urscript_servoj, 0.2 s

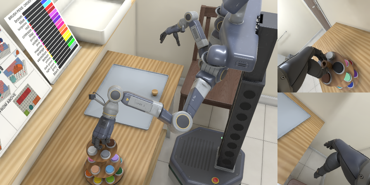R joints 6 12 33 119 16 -100 -33, 402 -341 118, 0 0 -100, 100 0 0, 96, tips 15 -12 123, 21 106 124, 4 106 125, -13 107 122, -28 104 102. L joints 68 71 -59 70 23 -95 65, 483 616 214, 1 2 -100, -15 -99 -2, 21, tips 15 -28 124, 24 -64 125, 7 -65 125, -10 -43 56, -22 -42 51. Torso joints 557. Base. Camera 63 1384 1357, 22 -68 -70, -95 -31 0
servoj([0.0975, 0.2171, 0.5763, 2.0789, 0.2845, -1.7393, -0.5703]) # right
rq_move(0) # right
set_thumb([0.015, -0.012, 0.123]) # right
set_index([0.021, 0.106, 0.124]) # right
set_middle([0.004, 0.106, 0.125]) # right
set_ring([-0.013, 0.107, 0.122]) # right
set_little([-0.028, 0.104, 0.102]) # right
servoj([1.1861, 1.2338, -1.0314, 1.2245, 0.4055, -1.6630, 1.1270]) # left
rq_move(198) # left
set_thumb([0.015, -0.028, 0.124]) # left
set_index([0.024, -0.064, 0.125]) # left
set_middle([0.007, -0.065, 0.125]) # left
set_ring([-0.010, -0.043, 0.056]) # left
set_little([-0.022, -0.042, 0.051]) # left
set_torso([0.557])
set_base([0.000, 0.000, 0.0000])

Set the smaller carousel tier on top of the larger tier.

servoj([1.1869, 1.2167, -1.0373, 1.2240, 0.3939, -1.6499, 1.1337]) # left
rq_move(238) # left
set_thumb([0.017, -0.051, 0.116]) # left
set_index([0.021, -0.053, 0.121]) # left
set_middle([0.006, -0.054, 0.121]) # left
set_ring([-0.011, -0.042, 0.056]) # left
set_base([0.000, 0.000, -0.0001])
